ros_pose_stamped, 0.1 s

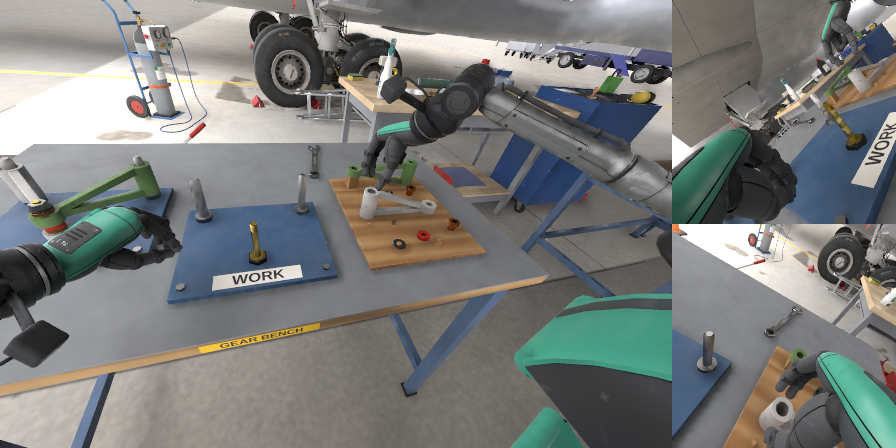R 514 -375 120, 4 20 -98, 97 -25 -1, 40, tips 15 19 124, 24 74 125, 6 74 125, -10 40 66, -22 39 59. L 532 10 56, 36 -47 -80, -48 65 -60, 0, tips 15 -41 123, 21 -51 125, 4 -50 125, -12 -51 122, -27 -53 110. Base. Head -31 30. Camera 169 -47 372, 62 -45 -64, -51 -86 11
right_pose: {position: {x: 0.5138, y: -0.3752, z: 0.1203}, orientation: {x: -0.787, y: -0.609, z: -0.078, w: 0.065}}
right_gripper: {position: 0.0397}
right_thumb: {thumb_x: 0.0149, thumb_y: 0.0195, thumb_z: 0.1243}
right_index: {index_x: 0.0237, index_y: 0.0741, index_z: 0.1255}
right_middle: {middle_x: 0.0058, middle_y: 0.0743, middle_z: 0.1251}
right_ring: {ring_x: -0.0100, ring_y: 0.0400, ring_z: 0.0661}
right_little: {little_x: -0.0216, little_y: 0.0392, little_z: 0.0593}
left_pose: {position: {x: 0.5320, y: 0.0100, z: 0.0557}, orientation: {x: -0.298, y: 0.902, z: -0.296, w: 0.102}}
left_gripper: {position: 0.0000}
left_thumb: {thumb_x: 0.0147, thumb_y: -0.0412, thumb_z: 0.1235}
left_index: {index_x: 0.0211, index_y: -0.0512, index_z: 0.1254}
left_middle: {middle_x: 0.0040, middle_y: -0.0499, middle_z: 0.1245}
left_ring: {ring_x: -0.0123, ring_y: -0.0512, ring_z: 0.1217}
left_little: {little_x: -0.0272, little_y: -0.0526, little_z: 0.1095}
base: {forward: 0.0000, left: 0.0000, turn_left: 0.000}
head: {pan: -0.543, tilt: 0.517}

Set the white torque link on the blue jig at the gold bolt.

right_pose: {position: {x: 0.5162, y: -0.4257, z: 0.1145}, orientation: {x: -0.793, y: -0.608, z: -0.031, w: 0.024}}
right_gripper: {position: 0.0395}
right_thumb: {thumb_x: 0.0150, thumb_y: 0.0193, thumb_z: 0.1243}
right_index: {index_x: 0.0237, index_y: 0.0742, index_z: 0.1255}
right_middle: {middle_x: 0.0058, middle_y: 0.0746, middle_z: 0.1250}
right_ring: {ring_x: -0.0100, ring_y: 0.0400, ring_z: 0.0658}
right_little: {little_x: -0.0214, little_y: 0.0392, little_z: 0.0591}
left_pose: {position: {x: 0.5322, y: 0.0100, z: 0.0555}, orientation: {x: -0.298, y: 0.902, z: -0.296, w: 0.102}}
left_thumb: {thumb_x: 0.0155, thumb_y: -0.0439, thumb_z: 0.1226}
left_index: {index_x: 0.0208, index_y: -0.0491, index_z: 0.1245}
left_middle: {middle_x: 0.0040, middle_y: -0.0497, middle_z: 0.1244}
left_ring: {ring_x: -0.0123, ring_y: -0.0511, ring_z: 0.1217}
left_little: {little_x: -0.0271, little_y: -0.0525, little_z: 0.1095}
base: {forward: 0.0000, left: 0.0001, turn_left: 0.000}
